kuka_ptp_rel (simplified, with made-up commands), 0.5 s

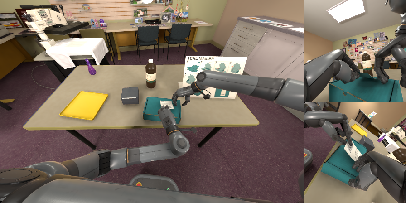R joints 78 65 -86 98 123 -45 -50, 565 -128 806, -4 1 -100, 15 99 1, 32, tips 17 23 123, 26 71 124, 6 71 124, -15 72 121. L joints 22 9 -72 88 -69 -99 123, 500 -38 837, 88 5 -48, -36 -59 -72, 0, tips 16 -39 123, 24 -49 124, 6 -44 64, -13 -42 57. Torso joints 557. Base. Head 6 49. Camera 127 8 1309, 66 6 -75, 10 -100 0

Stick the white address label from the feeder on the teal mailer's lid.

R: GRIP(32.4)
L: PTP_REL {A1 2.36, A2 -0.30, A3 2.96, A4 0.67, A5 1.66, A6 1.81, A7 -2.64}
L: SET_index({index_x 1.0, index_y -1.3, index_z 0.7})
